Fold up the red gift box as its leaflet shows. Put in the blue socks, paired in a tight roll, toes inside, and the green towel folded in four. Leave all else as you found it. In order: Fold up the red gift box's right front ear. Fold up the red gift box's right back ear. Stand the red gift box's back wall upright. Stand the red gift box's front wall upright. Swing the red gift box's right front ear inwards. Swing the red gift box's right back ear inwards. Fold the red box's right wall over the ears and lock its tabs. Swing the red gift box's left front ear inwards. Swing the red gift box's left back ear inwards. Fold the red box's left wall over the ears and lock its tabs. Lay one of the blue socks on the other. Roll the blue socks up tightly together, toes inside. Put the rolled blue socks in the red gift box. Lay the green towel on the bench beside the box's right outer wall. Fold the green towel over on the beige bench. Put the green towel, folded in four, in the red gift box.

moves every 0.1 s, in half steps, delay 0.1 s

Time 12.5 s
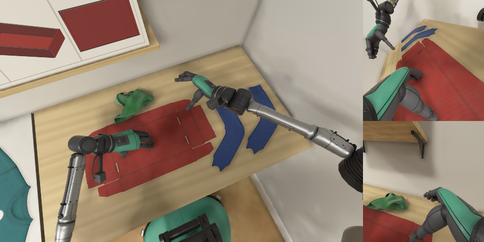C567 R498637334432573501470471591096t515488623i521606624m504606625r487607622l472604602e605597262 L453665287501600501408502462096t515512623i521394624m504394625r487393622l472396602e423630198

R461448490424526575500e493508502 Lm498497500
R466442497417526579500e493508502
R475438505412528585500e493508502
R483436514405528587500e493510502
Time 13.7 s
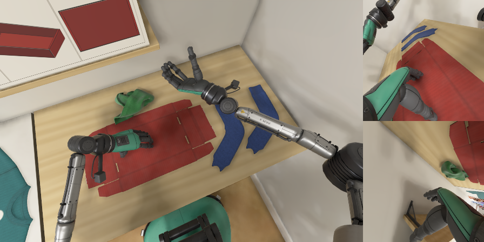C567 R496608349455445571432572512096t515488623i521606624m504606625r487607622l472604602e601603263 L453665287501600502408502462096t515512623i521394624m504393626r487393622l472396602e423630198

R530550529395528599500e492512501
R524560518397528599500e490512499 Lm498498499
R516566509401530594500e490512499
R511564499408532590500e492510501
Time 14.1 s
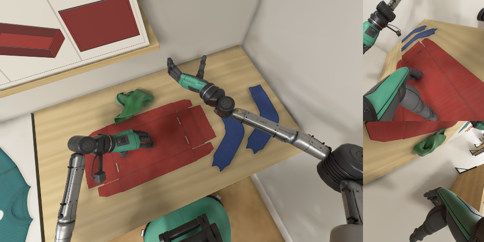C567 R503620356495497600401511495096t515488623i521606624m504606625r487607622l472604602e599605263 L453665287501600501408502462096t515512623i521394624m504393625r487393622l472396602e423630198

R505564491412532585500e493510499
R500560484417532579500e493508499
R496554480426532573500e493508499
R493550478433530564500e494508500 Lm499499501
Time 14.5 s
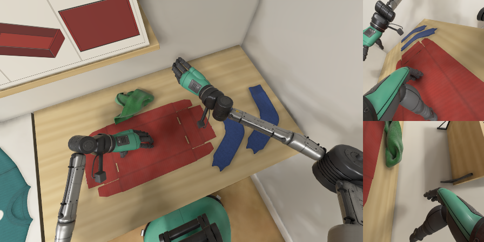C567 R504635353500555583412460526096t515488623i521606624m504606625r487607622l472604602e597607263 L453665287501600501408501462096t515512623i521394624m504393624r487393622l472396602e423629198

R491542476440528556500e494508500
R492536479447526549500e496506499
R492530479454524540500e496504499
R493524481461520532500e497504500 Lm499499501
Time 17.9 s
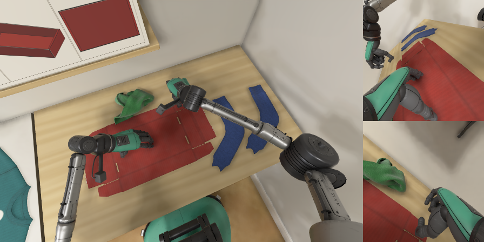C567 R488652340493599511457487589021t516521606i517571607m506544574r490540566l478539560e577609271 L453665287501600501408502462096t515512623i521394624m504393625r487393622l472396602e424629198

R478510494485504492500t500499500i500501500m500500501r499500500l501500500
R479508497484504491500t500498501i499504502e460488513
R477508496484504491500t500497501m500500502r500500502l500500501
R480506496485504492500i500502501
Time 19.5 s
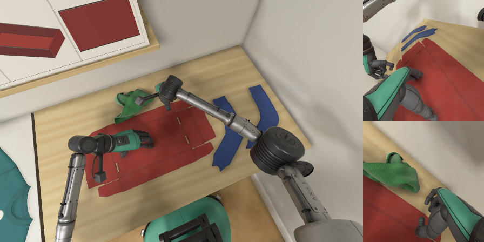C567 R479659337505599487461514591021t516522606i517572608m506544574r490540566l479539559e558607274 L453665287501600501408502462096t515512623i521394624m504393625r487393622l472396602e423630198

R492522501493500496500
R494522500491500498500
R497522500494500498500 Lm499501500
R500522500
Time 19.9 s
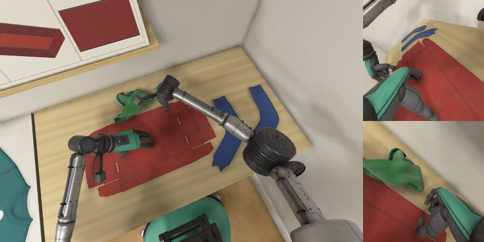C567 R477664336508598482462520590021t516522606i517572608m506544574r490540566l479539559e553607273 L453665287501600501408502462096t515512623i521394624m504393625r487393622l472396602e423630198

R500522500498500499500
R500520500
R500514500
hold
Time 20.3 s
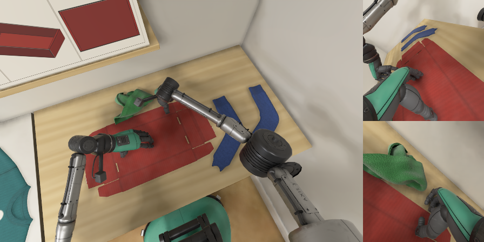C567 R477667337508598481462521590021t516522606i517572607m506544574r490540566l479539559e550607272 L453665287501600501408502462096t515512623i521394624m504393625r487393622l472396602e423630198

Lm500502501
hold
Ri499502501
Lm500502502
R503506497
R503504497
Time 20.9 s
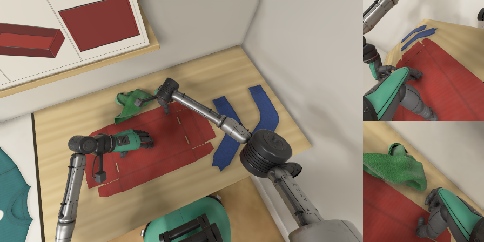C567 R477667337508598481462520590021t516522606i517572607m506544574r490540566l479539559e551608272 L453665287501600501408502461096t515512623i521394624m504394625r487393622l472396602e423630198

R502504494
R504502493
R505504491
R505504491i500500501
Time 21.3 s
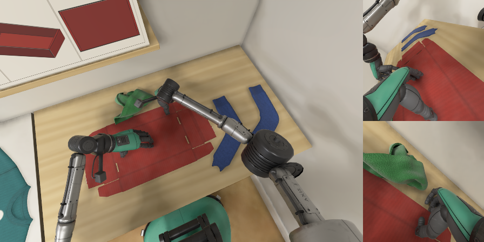C567 R478667335508598481462520590022t516522606i516574608m506544574r490540566l479539559e552608272 L453665287501600502408502461096t515512623i521394624m504394626r487393622l472396602e423630198

R505504491
R505504491
R505504491i500499501
R505504491 Lm499502500
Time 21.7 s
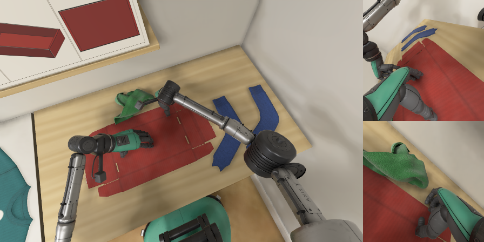C567 R478667334508598481462520590022t516522606i516574608m506544574r490540566l479539559e554609272 L453665287501600502408502461096t515512623i521394624m504394626r487393622l472396602e423630198

R505504491
R505504491i500499500
R507506492
R507506492
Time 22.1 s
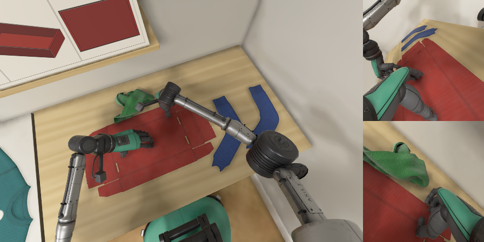C567 R479667332508598482462520590023t516521606i516575608m506544574r490540566l479539559e555609272 L453665287501600501408502462096t515512623i521394624m504394625r487393622l472396602e423630198

Ri500496499
Ri500495499
hold
Lm499502502
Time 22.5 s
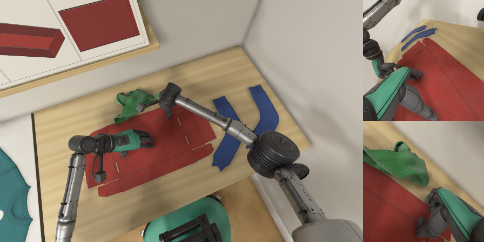C567 R479667332508598481462520590022t516521606i516574608m506544574r490540566l479539559e556610272 L453665287501600501408502462096t515512623i521394624m504393625r487393622l472396602e423630198

Ri500495499
R501502496
R500498497
R500496497i500495499
R500494497
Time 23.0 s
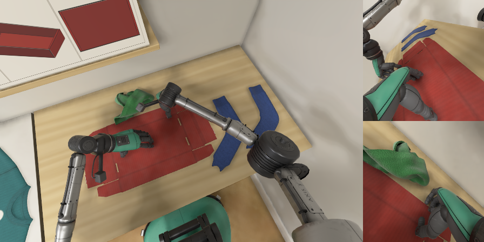C567 R479667332508598481462521590022t516522606i516573608m506544574r490540566l479539559e556610272 L453665287501600501408502462096t515512623i521394624m504393626r487393622l472396602e423630198

R500492497i501495499
R500490497
R500488497
R502488501i499502500 Lm500503500
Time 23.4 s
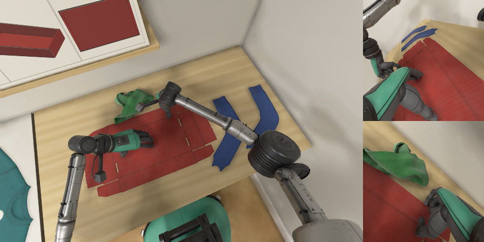C567 R479665331508598481462521590019t516522606i517569607m506544574r490540566l479539559e557609272 L453665287501600502408502462096t515512623i521394624m504393626r487393622l472396602e423630198

R502490501i499504500
R501490498
R500490497
R501490498e507492504
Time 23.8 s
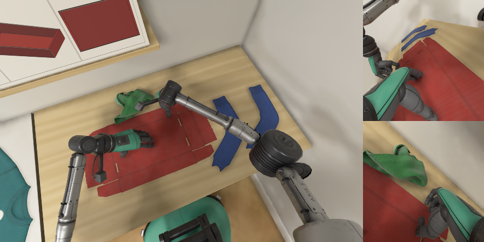C567 R480663331508598481462521590021t516522606i517572607m506544574r490540566l479539559e558609273 L453665287501600501408502462096t515512623i521394624m504393625r487393622l472396602e424630198

R501490498
R503492497 Lm500504502
hold
hold
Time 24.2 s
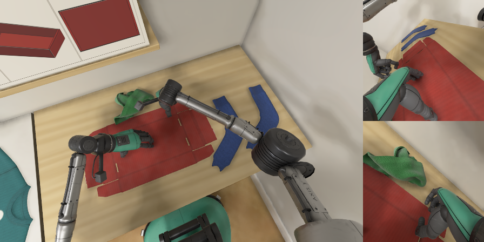C567 R480661330508598481462521590021t516522606i517572607m506544574r490540566l479539559e559608273 L453665287501600501408502461096t515512623i521394624m504393625r487393622l472396602e424630198

hold
R496502505502500501500
R492504506503500503500 Lm499504501
R491506508506500502500
R488508508509500502500 L498512499
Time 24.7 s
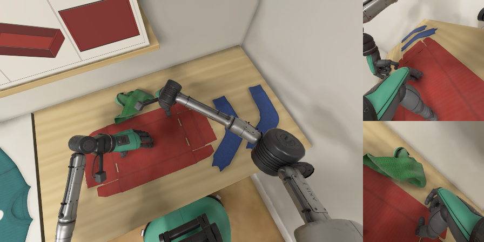C567 R479662331507598482462519590021t516522606i517573607m506544574r490540566l479539559e558608273 L453665287501600501408502462096t515512623i521394624m504393625r487393622l472396602e424630198

R488510508510500504500
R488510508509500505500
R489512509509500505500 L497512497
R488512508509500502500
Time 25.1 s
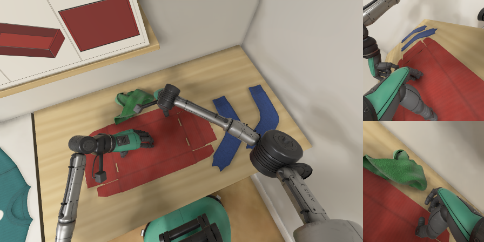C567 R477663332505599488461513591021t516522606i517573607m506544574r490540566l479539559e558609272 L453665287502600502408502462096t515512623i521394624m504394625r487393622l472396602e424630198

R488516505509500502500 L497514497
R489516504507500504500
R493518502506500502500
R496518502504500501500 L498514499
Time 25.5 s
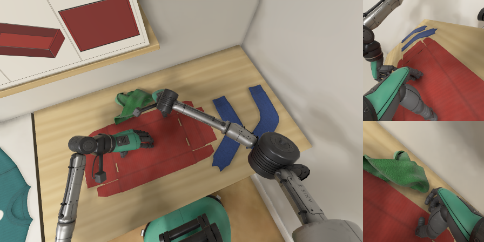C567 R474666334503600494461507592021t516522606i517573607m506544574r490540566l479539559e557610272 L453665287502600502408502462096t515512623i521394624m504393625r487393622l472396602e424630198

R500514500 Lm500505502
R500510500
R500508500i500500501
hold
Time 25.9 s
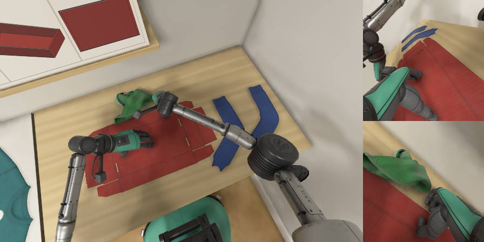C567 R474668334502600495461505592021t516521606i517572607m506544574r490540566l479539559e557612271 L453665287502600502408502462096t515513623i521394624m504393625r487393622l472396602e424630198

hold
R501506498
Lt500499500
R502506494
R504506493
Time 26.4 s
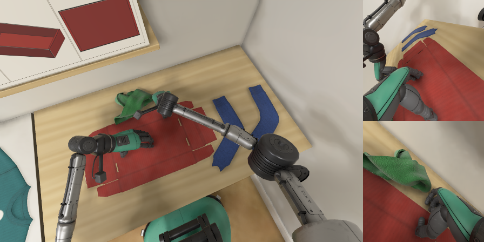C567 R474668333502600496461505592021t516521606i517572607m506544574r490540566l479539559e557612271 L453665287502600502408503462096t515513623i521394624m504394625r487393622l472396602e424630198

R504506493
R504506493
R504506493i500500502
R504506493
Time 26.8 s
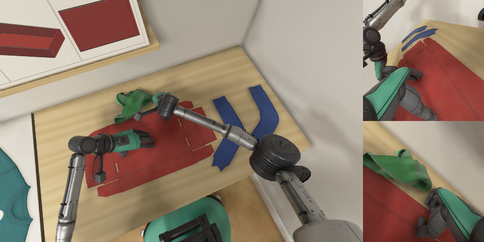C567 R475668332502600496461505592021t516521606i517572607m506544574r490540566l479539559e558612271 L453665287502600502408503462096t515513623i521394624m504393625r487393622l472396602e424630198

R504508493
R507508492 Lm499505501
R507508492 Lt500498500
R505508491
